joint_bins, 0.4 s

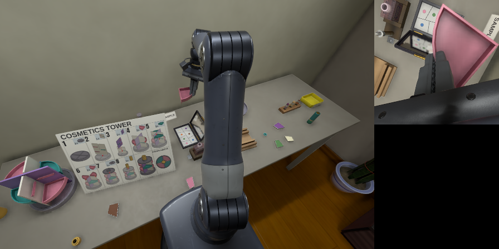R joints 19 42 61 9 91 -148, 534 -129 270, -17 22 -96, 78 62 0, 2. Torso joints 521. Base. Camera 11 123 760, 57 -24 -78, -39 -92 0

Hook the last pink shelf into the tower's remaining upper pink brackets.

95 103 146 135 131 156 0 128 128 128 128
